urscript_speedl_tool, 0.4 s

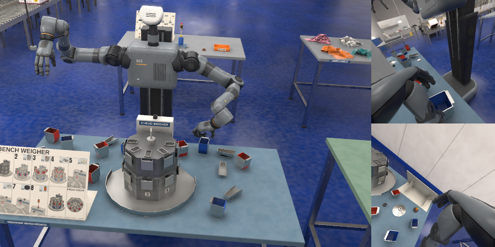R -650 662 1610, 0 100 0, -6 0 -100, 96, tips 17 -13 122, 29 106 124, 6 107 125, -18 107 121. L 157 1023 1618, 8 94 32, 97 -1 -22, 68, tips 17 -4 123, 27 -89 125, 6 -89 125, -13 -40 67. Base. Camera 1865, 2 51 86, 100 -5 0

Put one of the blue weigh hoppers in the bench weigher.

speedl(in_tool([0.000, 0.000, 0.000, 0.00, 0.00, 0.00]), a=5) # right
rq_move(0) # right
set_thumb([0.000, 0.000, 0.000]) # right
set_index([0.000, 0.000, 0.000]) # right
set_middle([0.000, 0.000, 0.000]) # right
set_ring([0.000, 0.000, 0.000]) # right
speedl(in_tool([-0.033, -0.002, 0.106, 0.02, 0.00, -0.03]), a=5) # left
rq_move(74) # left
set_thumb([0.000, 0.000, 0.000]) # left
set_index([0.000, 0.000, 0.000]) # left
set_middle([0.000, 0.000, 0.000]) # left
set_ring([0.000, 0.000, 0.000]) # left
set_base([0.000, 0.000, 0.000])
